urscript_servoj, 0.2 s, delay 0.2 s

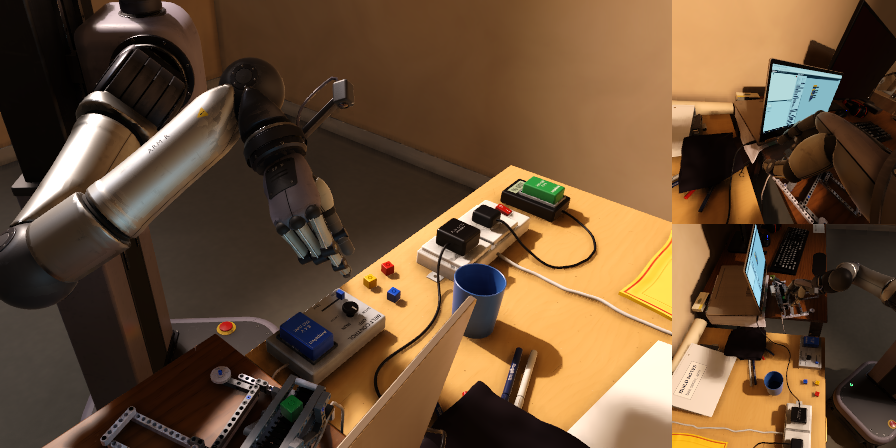R joints 137 117 70 141 -143 -110 109, 334 -449 924, 53 -17 -83, -12 -98 13, 17, tips 12 19 105, 12 60 106, 5 36 62, -9 34 55. Torso joints 611. Camera 310 -909 1279, 3 83 -56, 100 -4 -1
servoj([2.3923, 2.0334, 1.2272, 2.4598, -2.5000, -1.9160, 1.8988])
rq_move(202)
set_thumb([0.012, 0.019, 0.105])
set_index([0.012, 0.060, 0.106])
set_middle([0.005, 0.036, 0.062])
set_ring([-0.009, 0.034, 0.055])
set_torso([0.611])

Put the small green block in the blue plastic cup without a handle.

servoj([2.1700, 2.1486, 1.3390, 2.4434, -2.5612, -1.8960, 2.1634])
set_middle([0.005, 0.037, 0.062])
